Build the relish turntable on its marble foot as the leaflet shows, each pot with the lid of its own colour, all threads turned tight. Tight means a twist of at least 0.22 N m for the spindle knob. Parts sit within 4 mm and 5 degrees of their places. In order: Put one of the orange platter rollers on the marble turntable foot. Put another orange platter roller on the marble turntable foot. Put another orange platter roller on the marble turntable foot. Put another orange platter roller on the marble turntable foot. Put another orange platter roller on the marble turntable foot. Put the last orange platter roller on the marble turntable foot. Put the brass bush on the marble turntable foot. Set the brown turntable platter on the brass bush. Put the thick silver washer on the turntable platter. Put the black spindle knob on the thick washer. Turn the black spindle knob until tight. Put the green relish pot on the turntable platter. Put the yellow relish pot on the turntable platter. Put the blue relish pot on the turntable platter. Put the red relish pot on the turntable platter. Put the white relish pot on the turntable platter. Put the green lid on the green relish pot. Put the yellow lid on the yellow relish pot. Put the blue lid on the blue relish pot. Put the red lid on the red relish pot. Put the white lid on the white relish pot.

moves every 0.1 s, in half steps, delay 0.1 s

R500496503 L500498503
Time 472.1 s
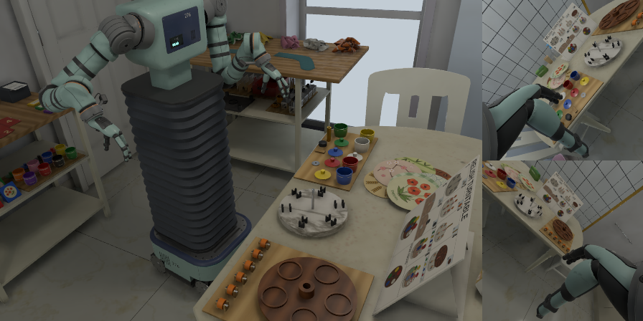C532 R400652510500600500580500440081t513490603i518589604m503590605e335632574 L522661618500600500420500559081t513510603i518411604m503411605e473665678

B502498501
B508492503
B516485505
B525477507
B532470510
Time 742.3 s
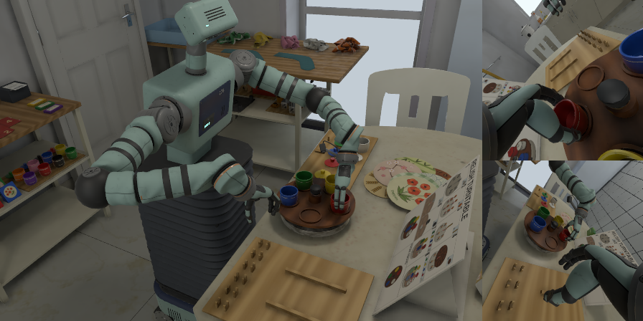C532 R502676458500600500586500550052t513507605i520572605m505572605e410632438 L562700499500600500524500597049t513493605i520431605m506431605e559659593

Lt500501500i500498500m500498500
L499496504500498500500t500501500i500497500m500497500
L499496504500496500500t500502500i500497500m500497500
L499490502t500508500i500491500m500492500
L499480502t500506500m500492500
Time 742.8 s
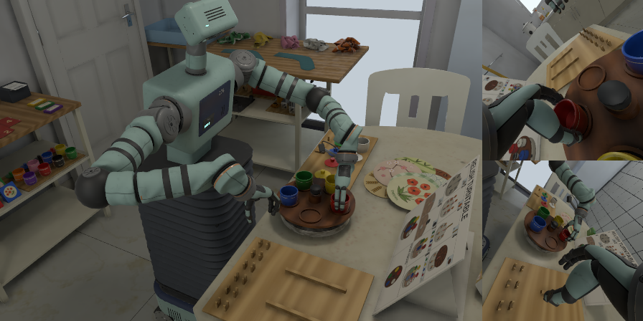C532 R502676458500600500586500550052t513507605i520572605m505572605e411632438 L562700499500600500521500598055t513495605i520428606m506427605e560659594

L499462504
L499442504
L504438518500498500500
L514448542500496500500
L526468566500494500500
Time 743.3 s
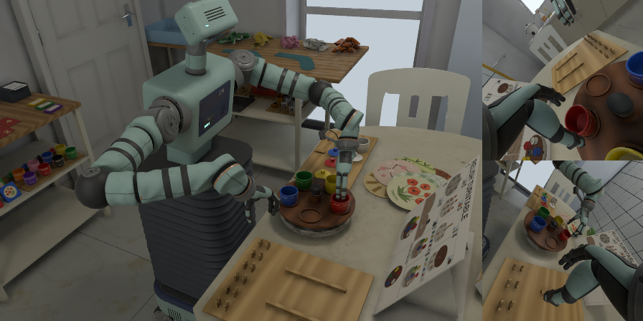C532 R502676457500600500586500550052t513507605i520572605m505572605e411632438 L563688502500600500520500598068t513501605i520421606m506420605e562653595

L535488588500492500500
L539504598500492500500
L541512600502492501500
L539514598502490501500
L538514597500490500500
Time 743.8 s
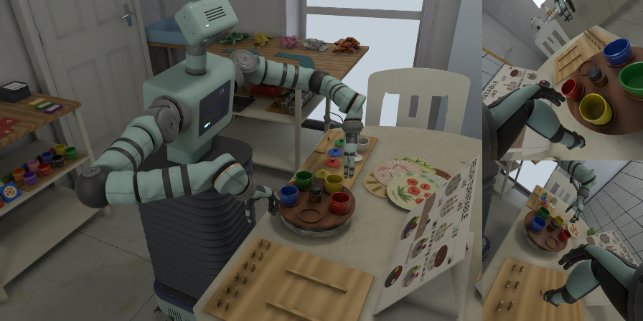C532 R502676458500600500586500550052t513507605i520572605m505572605e410632438 L573687523500600500513500599068t513501605i520421606m506420605e565652617

L539514598500492500500
L539512598502492501500e477502575
L539514598502490501500
L539514598500490500500
L539514598500492500500
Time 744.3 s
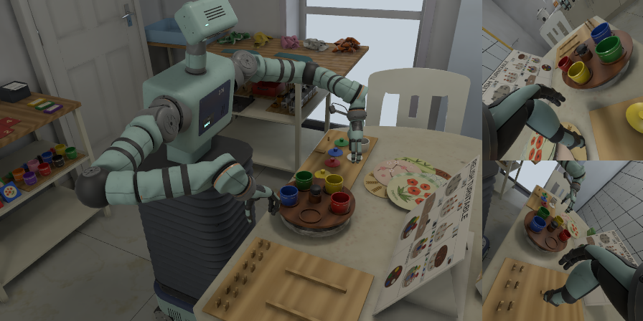C532 R502676458500600500586500550052t513507605i520572605m505572605e410632438 L585692553500600500503500600068t513501605i520421606m506420605e559652641

L538514597502492501500
L538514597502490501500
L538512597501490498500
L540512597501492498500
L539514596500492500500
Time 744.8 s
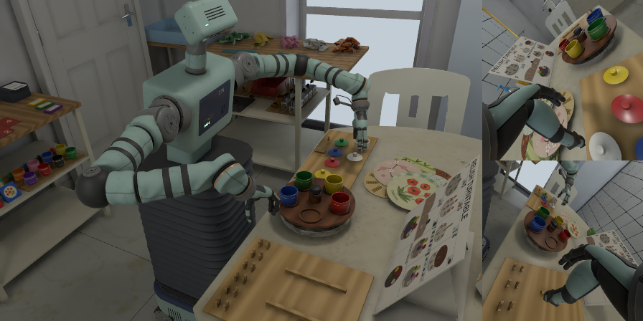C532 R502676458500600500586500550052t513507605i520572605m505572605e411632438 L596696580500600500495500600068t513501605i520421606m506420605e551648657

L537516594500490500500
L537522592503490500500
L527528575503492500500
L516532546
L507526520500496500500
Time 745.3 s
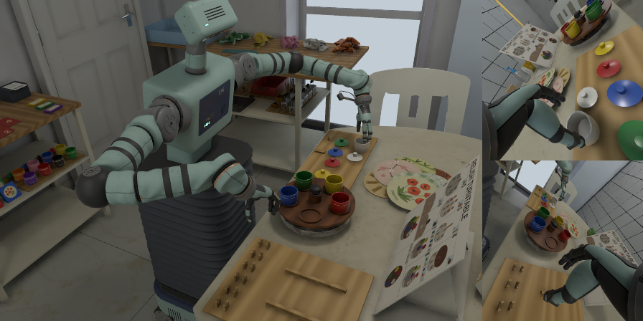C532 R502676458500600500586500550052t513507605i520572605m505572605e411632438 L606703603500600500487500599068t513501605i520421606m506420605e545647665

L501510506
hold
L497496500
hold
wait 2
L497498498
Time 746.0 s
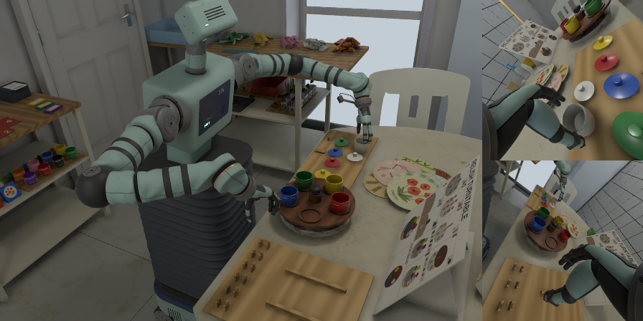C532 R502676458500600500586500550052t513507605i520572605m505572605e411632438 L607706605500600500486500599068t513501605i520421606m506420605e545649665

L495498496
hold
hold
hold
L499510502t500498500i500501500m500501500
L497526500t500494501i500503501m500503500
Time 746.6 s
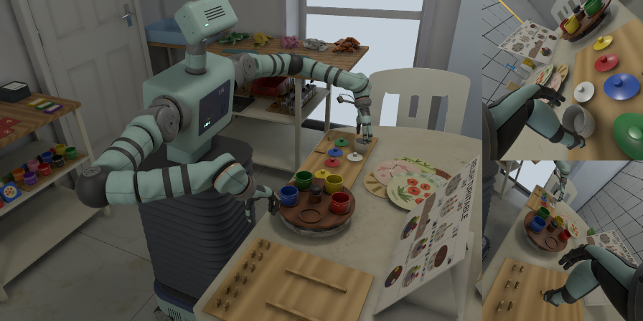C532 R502676458500600500586500550052t513507605i520572605m505572605e411632438 L606706604500600500486500599068t513501605i520421606m506420605e545649665

L497530500t500499500i500501500m500501500
L497528500t499502500i500499500
L498516499m500499500
hold
hold
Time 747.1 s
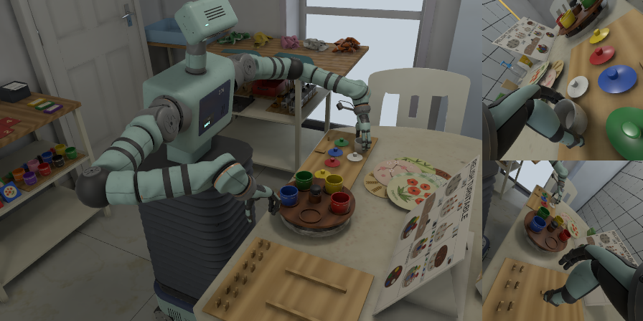C532 R502676458500600500586500550052t513507605i520572605m505572605e411632438 L606714604500600500485500599066t513500605i520421606m506421605e544654663

hold
Lt500497500i500503500m500505500
hold
Li500503500m500505500
Lt500498500i500503500m500505500
Lt500498500i500503500m500505500
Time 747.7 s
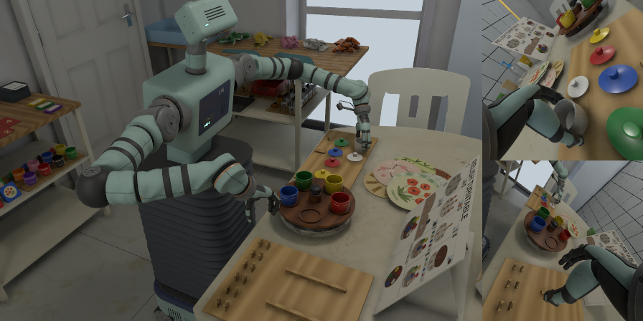C532 R502676458500600500586500550052t513507605i520572605m505572605e411632438 L606714604500600500486500599061t513498605i520424606m506426605e544654663

Li500503500m500505500
Lt500498500i500503500m500505500
Li500503500m500505500
Lt500498500i500503500m500505500
Lt500502500i500504500m500500499
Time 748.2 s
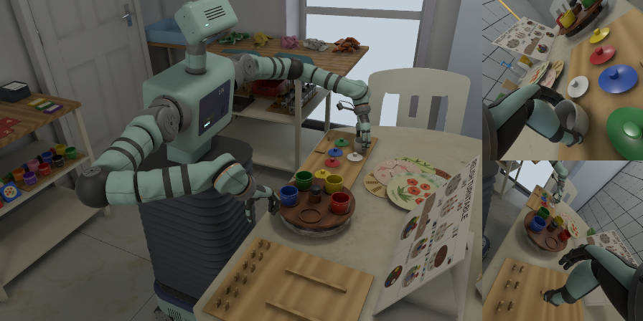C532 R502676458500600500586500550052t513507605i520572605m505572605e411632438 L606714604500600500486500599053t513496605i520429606m505433606e544654663

Lm500499500
Lt500502500i500504500
Lt500502500i500505500
Li500505500
Lt500502500i500506500
Li500502500m500501500
Lt500495500i499503499m500504499
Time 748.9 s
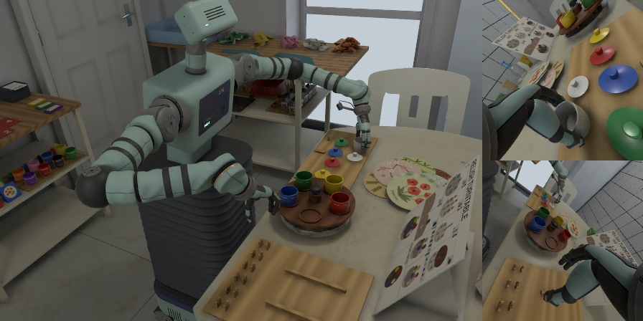C532 R502676458500600500586500550052t513507605i520572605m505572605e411632438 L606714604500600500486500599053t513500605i520436606m506432606e544654663

Lt501488501i499504499m500506499
Lt501485500i499506498m500506498
Lt501488500
L497486500t500488500i499508499m500506499
L495468496
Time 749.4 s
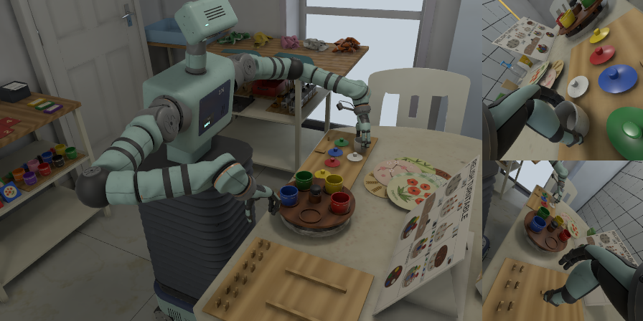C532 R502676458500600500586500550052t513507605i520572605m505572605e411632438 L606714604500600500486500599048t513497605i520436605m506436605e544654663

L486452482501504498500
L472442457500508500500
L459444435500510500500
L452458420500510500500
L447468414499510502500
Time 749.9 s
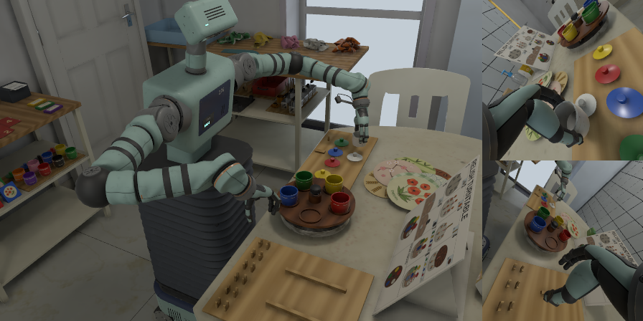C532 R502676458500600500586500550052t513507605i520572605m505572605e411632438 L602703597500600500489500599048t513497605i520437606m506436605e546648664

L445472412497512500500
L445474412498512499500
L445474412500512500500
L447472414499512502500
L447472414499510502500
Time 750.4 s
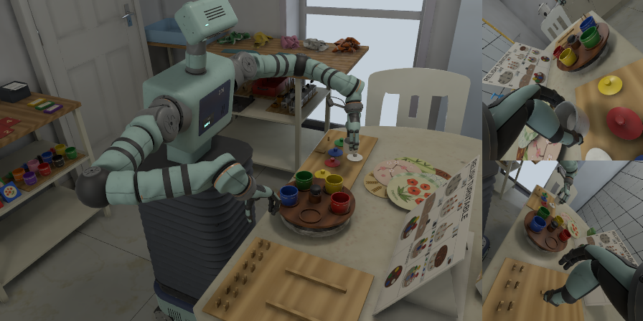C532 R502676458500600500586500550052t513507605i520572605m505572605e411632438 L586695571501600501501499600048t513497605i520437606m506436605e552649656

L446474411500510500500
L445474412498512499500
L445472412497512500500
L447472414499510502500
L447474414500510500500
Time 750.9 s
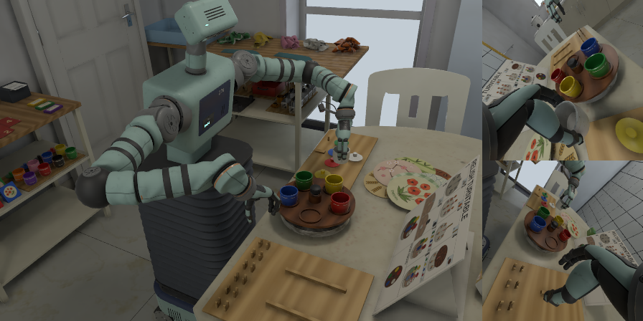C532 R502676458500600500586500550052t513507605i520572605m505572605e411632438 L573689549501600500511499599048t512497605i520437606m506436605e560651639

L447474414498512499500
L447474414497512500500
L446476415497510500500
L446480415500510500500
L445484412500512500500
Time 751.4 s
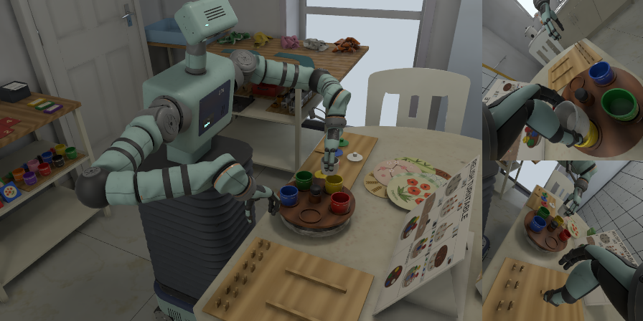C532 R502676458500600500586500550052t513507605i520572605m505572605e411632438 L557682521500600500522500598048t512497605i520437606m506436605e565651615

L445494412498512499500
L446510415497510500500
L453530426497510500500
L464554441498510499500
L476562462498510499500
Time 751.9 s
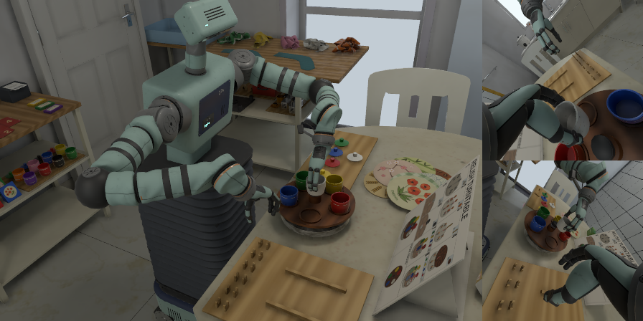C532 R502676457500600500586500550052t513507605i520572605m505572605e411632438 L542685497500600501532499595048t512497605i520437606m506436605e561652590

L487554483497506500500
L497536498497504500500
hold
L499500504
hold
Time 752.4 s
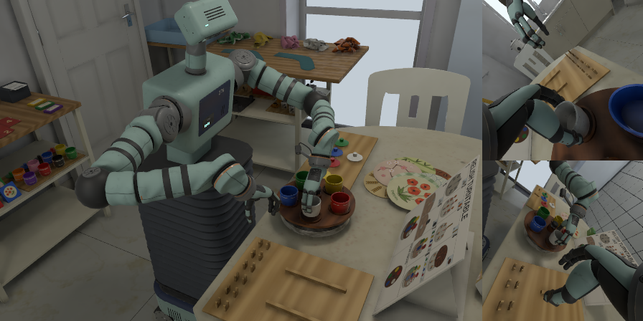C532 R502676458500600500586500550052t513507605i520572605m505572605e411632438 L539697492500600500538500593048t512497605i520437606m506436605e556659585

hold
hold
hold
L501496506
hold
hold
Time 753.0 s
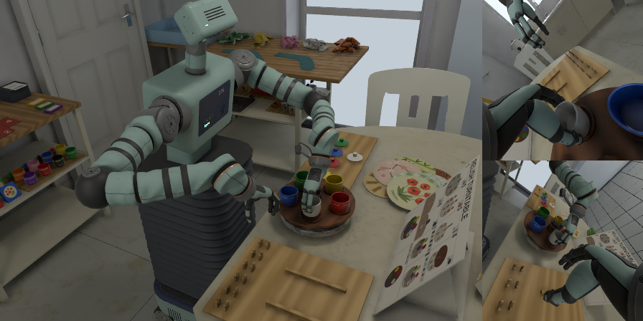C532 R502676458500600500586500550052t513507605i520572605m505572605e411632438 L539697492500600500538500593048t512497605i520437606m506436605e556659585

hold
L495502496
L493508492
L496512495
L497514500
hold
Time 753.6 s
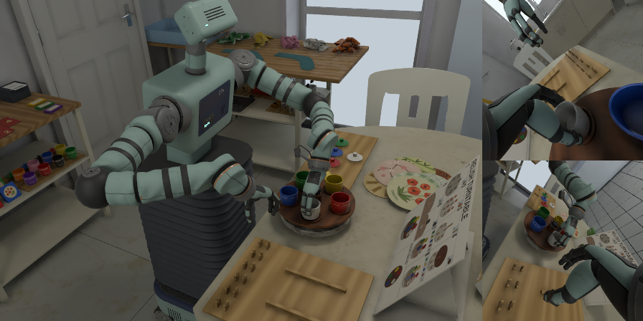C532 R502676457500600500586500550052t513507605i520572605m505572605e411632438 L538699491500600500538500593048t512497605i520437606m506436605e555660584

L500500503
hold
hold
L498496503500498500500t500491500i500506499m499504499
Lt500497500i500502500m500501500
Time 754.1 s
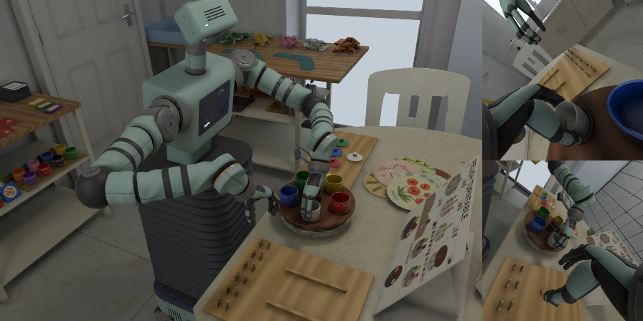C532 R502676458500600500586500550052t513507605i520572605m505572605e411632438 L538700491500600500538500593048t512497605i520437606m506436605e555661584

L500498503500496500500t500501500i500499500m500499500
Lt500501500i500498500
L498496503500498500500t500501500i500498500m500498500
L498494503500496500500t500502500i500497500m500497500
L499486502t500506500i500493500m500493500
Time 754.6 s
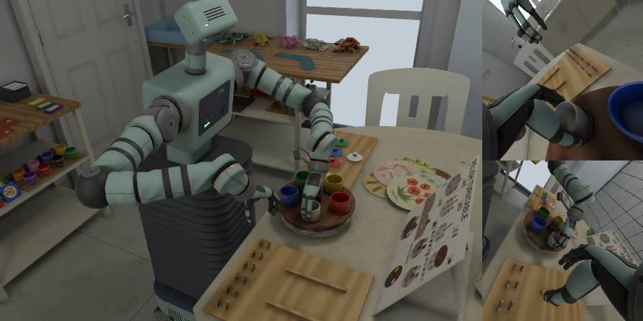C532 R502676458500600500586500550052t513507605i520572605m505572605e411632438 L538700491500600500535500594052t512499605i520435606m505434605e555661584

L500472503t500507500i500487500m500487500
L499450504t500504500i500488500
L501436508t501500500
L510442530500496500500t501497500
L520458554500492500500t500496500
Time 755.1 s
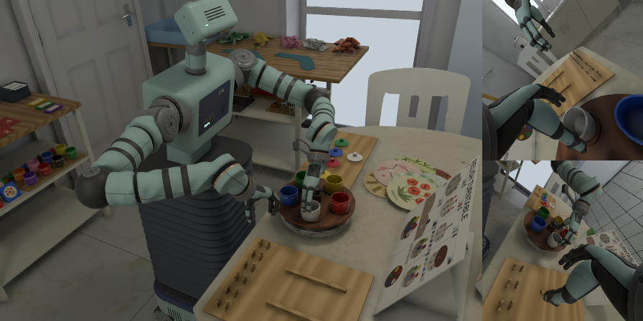C532 R502676458500600500586500550052t513507605i520572605m505572605e411632438 L539691491500600500534500594072t512505605i520421606m505421605e558655584

L529478579500490500500
L537496594502488501500
L538508600502486501500t500499500e512512598
L538514600500486500500
L538514600500488500500
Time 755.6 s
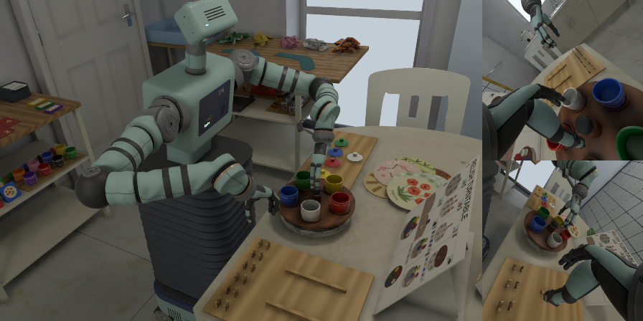C532 R502676458500600500586500550052t513507605i520572605m505572605e411632438 L547687512500600500524500597068t513501605i520420606m505421605e564654606

L538514600502488501500
L538514600502486501500
L538514600502486501500
L538516600502488501500
L538514600500488500500
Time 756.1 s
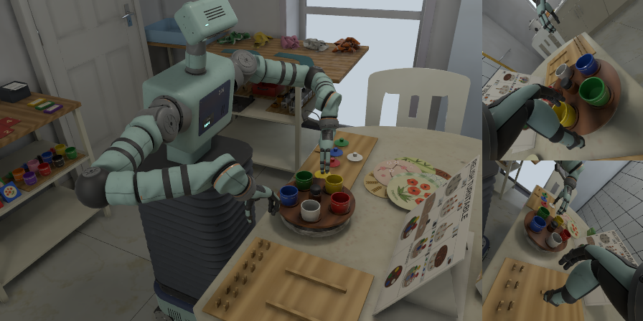C532 R502676458500600500586500550052t513507605i520572605m505572605e410632438 L558691539500600500511500599068t513501605i520420606m505421605e561653635

L538514600500486500500
L536514599502486501500
L538514597503486500500
L538514597501488498500
L538514597500488500500
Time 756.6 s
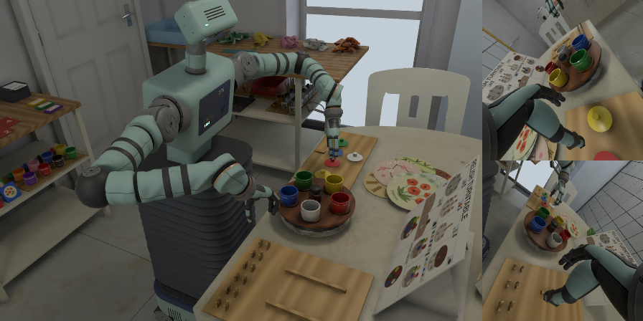C532 R502676458500600500586500550052t513507605i520572605m505572605e411632438 L569695566500600500498500600068t513501605i520420606m505421605e550645659

L538512597502486501500
L536512599502486501500
L536514599500486500500
L538514597501488498500
L538514597501488498500
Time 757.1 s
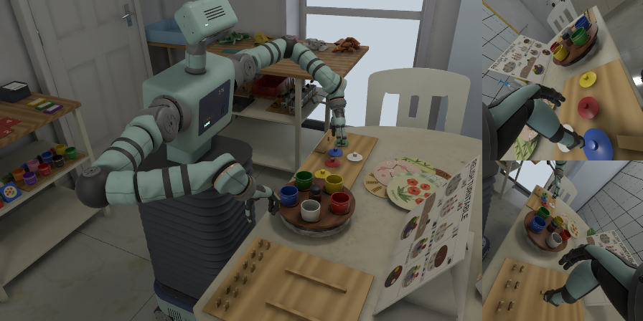C532 R502676458500600500586500550052t513507605i520572605m505572605e411632438 L580700593500600500486500599068t513501605i520420606m505421605e539632673

L534520595500486500500
L532526585503488500500
L521530560503492500500
L510530534501494498500
L502518514
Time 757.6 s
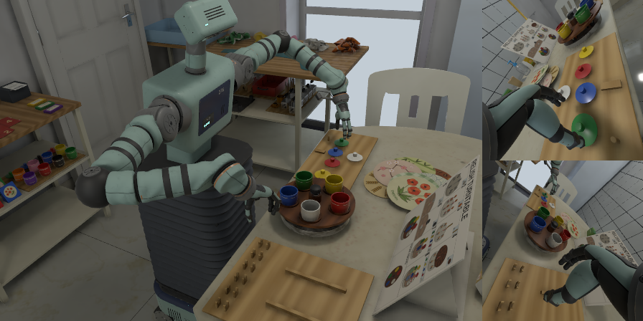C532 R502676458500600500586500550052t513507605i520572605m505572605e411632438 L589707616500600500475500597068t513501605i520420606m505421605e533630677

hold
L498498499500500500500
hold
L497496500
L497498500t500499500i500501500m500503500
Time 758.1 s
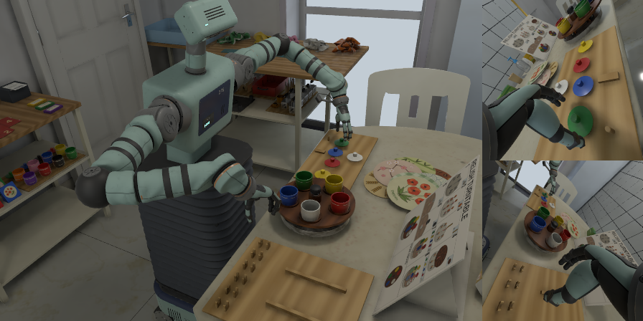C532 R502676458500600500586500550052t513507605i520572605m505572605e411632438 L590709618500600500474500596068t513501605i520420606m505421605e533632677

L497506498t500493500i500507500m500508500
L495516496t500490500i500510500m500512500
L497522498t500490500i500510500m500512500
L498522499t500491500i500510500m500512500
L499512502t500491500i500511500m500505500
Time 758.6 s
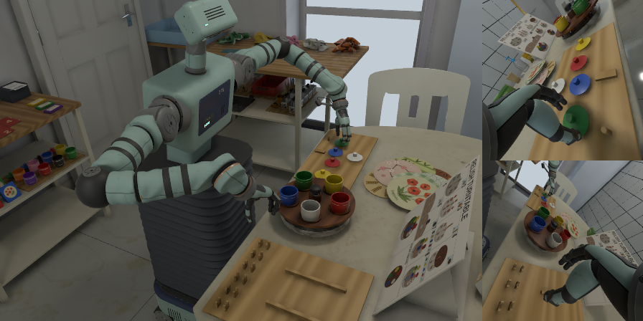C532 R502676458500600500586500550052t513507605i520572605m505572605e411632438 L589714617500600500474500596046t513491605i520431606m505434605e533635677

Lt500491500i500505500m500505500
Lt500497500i500504500
Lm500501500
Lt500496499i500504499m500503499
Lt500498500i500501500m500501500
Lt500498500
L497496500i500499500m500499500
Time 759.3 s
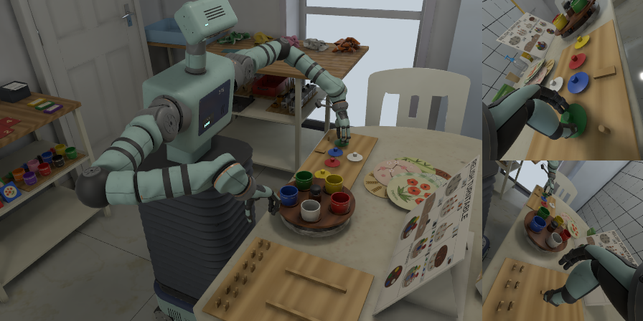C532 R502676458500600500586500550052t513507605i520572605m505572605e411632438 L589715617500600500474500596028t513481605i520440606m505441605e533637677

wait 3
Lt500494500i500505500m500504500
hold
Lt500494500i500505500m500504501
Lt500494500i500506500m500504501
Lt500495500i500505500m500505500
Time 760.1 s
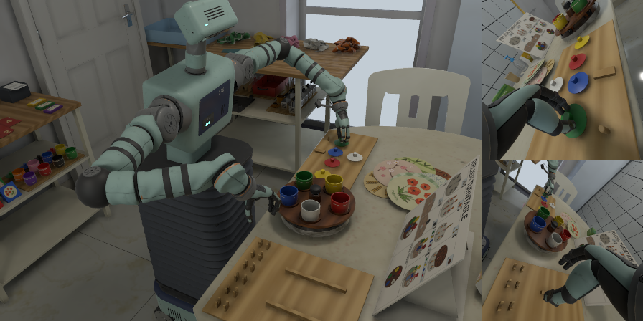C532 R502676458500600500586500550052t513507605i520572605m505572605e411632438 L589715617500600500474500596017t513475605i520446605m505444606e533637677

Lt500494500i500506500m500506500
Lt500494500i500506500m500506500
Lt500497499i499502499m500502499
Lt500493497i499502498m500503497
Lt501488496i499504498m500505497
L498488499t501487495
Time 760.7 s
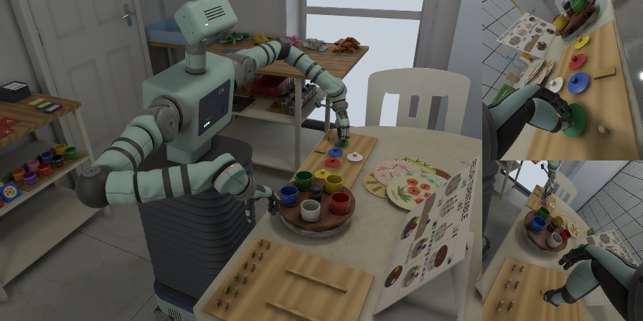C532 R502676458500600500586500550052t513507605i520572605m505572605e411632438 L589715617500600500474500596010t513472605i520450605m505449606e533637677

L495468496t501488496
L487452481500502500500i499505498
L474444458500508500500t500490497m499507497
L462448437500514500500
L453458423500514500500
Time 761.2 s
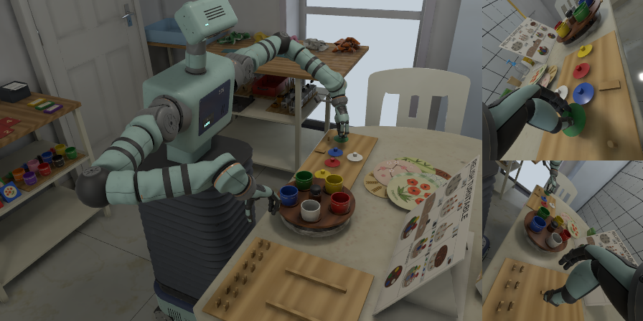C532 R502676458500600500586500550052t513507605i520572605m505572605e411632438 L588708614500600500475500597008t513470604i521450605m506448606e533629677

L450468416499514502500
L450472413499516502500
L448474412500516500500
L448474412498514499500
L448474412497514500500
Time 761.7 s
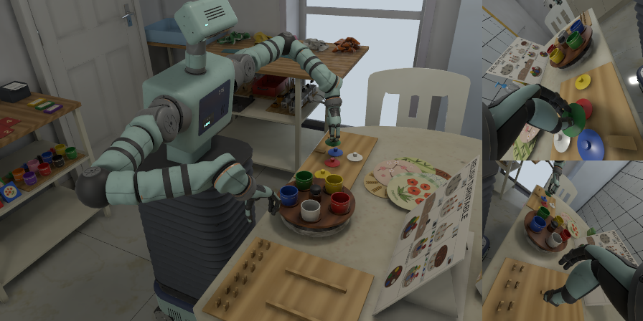C532 R502676458500600500586500550052t513507605i520572605m505572605e411632438 L573698590500600501490499600008t513470605i521451605m505449605e539631673

L448476412499514502500
L450476413499514502500
L448474415500516500500
L447474414498516499500
L448474412497514500500
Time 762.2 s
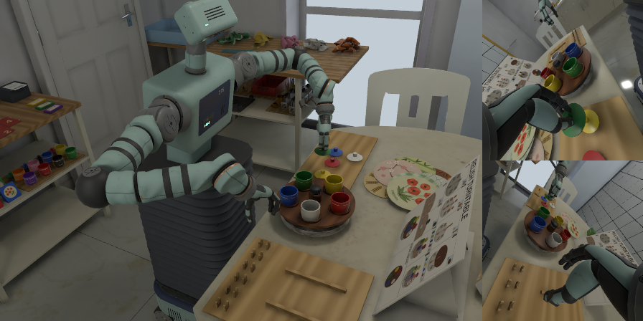C532 R502676458500600500586500550052t513507605i520572605m505572605e411632438 L559692565500600501505499600008t513470605i521451605m505449605e550643660

L450476413499514502500
L448476415500514500500
L449478418498514499500
L451486422497514500500
L462500437499512502500
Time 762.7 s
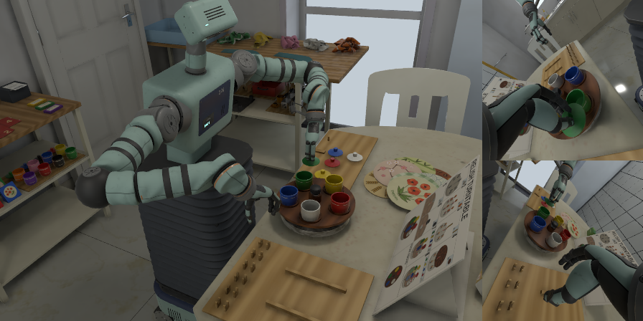C532 R502676458500600500586500550052t513507605i520572605m505572605e411632438 L545686541501600501518499598008t513470605i521451605m505449605e562651635

L476514462499508502500
L487516483
L495506496498502499500
hold
L499498504
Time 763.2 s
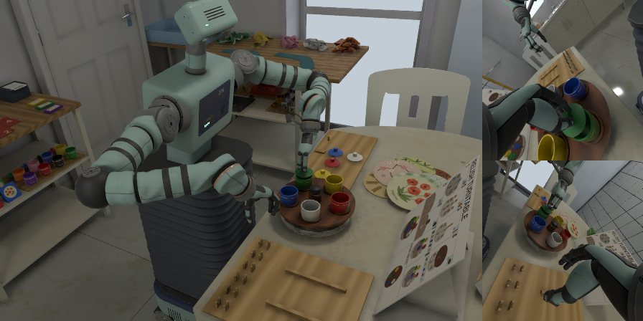C532 R502676458500600500586500550052t513507605i520572605m505572605e411632438 L539689530500600500525500597008t513470605i521451605m505449605e563655623

hold
L499498504
L501498508
L500502510
L500510507
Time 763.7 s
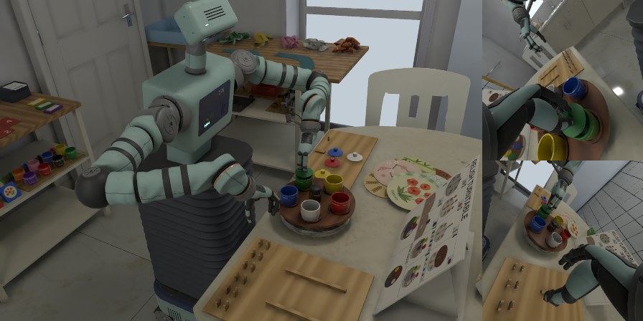C532 R502676458500600500586500550052t513507605i520572605m505572605e411632438 L539689531500600500525500597008t513470605i521451605m505449605e563655624

L500514503
L499510502
L499504502
L499500502
L499500502e497512498
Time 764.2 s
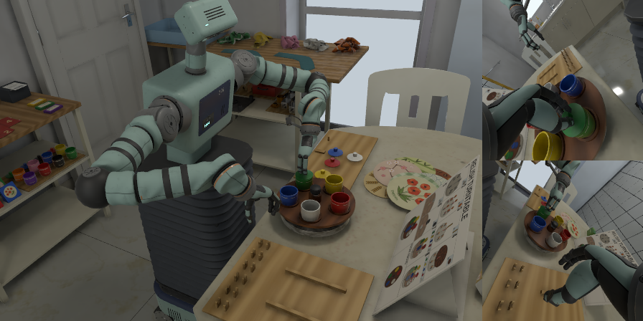C532 R502676458500600500586500550052t513507605i520572605m505572605e411632438 L540692532500600500525500597008t513470605i521451605m505449605e562657625

L499502502e497512498
Lt502489496
hold
hold
L499498502
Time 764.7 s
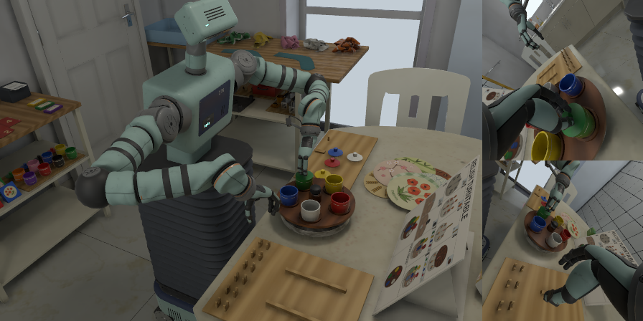C532 R502676458500600500586500550052t513507605i520572605m505572605e411632438 L540693532500600500525500597008t513470604i521451605m505449605e562658625

hold
L499500502
hold
hold
Lt500492497i499503499m500504498
L499500502499502502500t500497499i500501499m500502499
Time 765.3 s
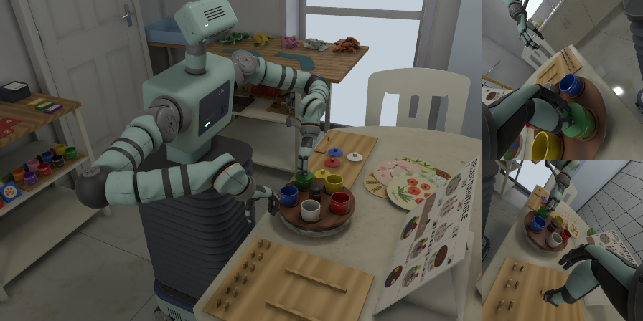C532 R502676458500600500586500550052t513507605i520572605m505572605e411632438 L540693532500600500525500597008t514470604i521451605m505449605e562658624

L499500502499504502500t500501500i500499500m500499500
L499498502500504500500t500501500i500499500
L499488502t500502500i500498500m500498500
L499474504t500502500i500497500m500497500
L501462506t500506500i500494500m500494500
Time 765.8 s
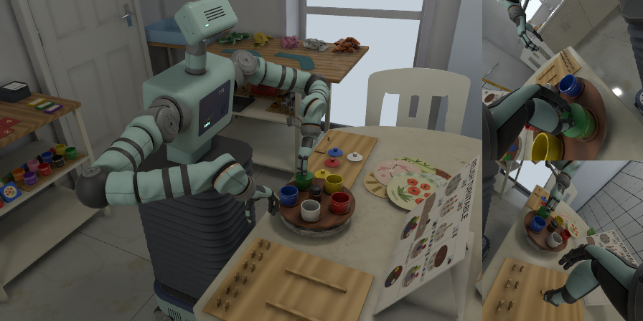C532 R502676458500600500586500550052t513507605i520572605m505572605e411632438 L540693531500600500527500596011t514472604i521449605m505448605e562658624

L503460510t500508500i500493500m500494500
L515478526
L530502544t499503500i499497501
L541526562500498500500
L547542574i500499500
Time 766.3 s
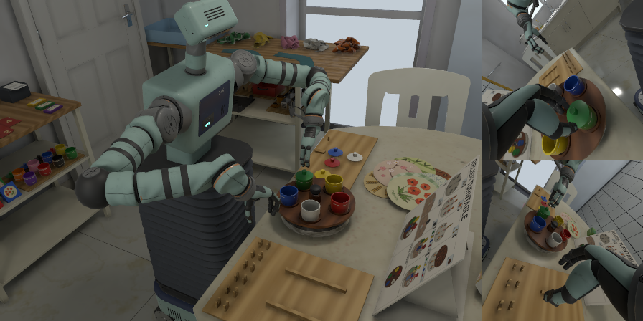C532 R502676457500600500586500550052t513507605i520572605m505572605e411632438 L543687537500600500527500596027t513480604i520441605m505441605e562653630

L550548577
L550550574500498500500
L545554570
L541558562
L528550543e477520525
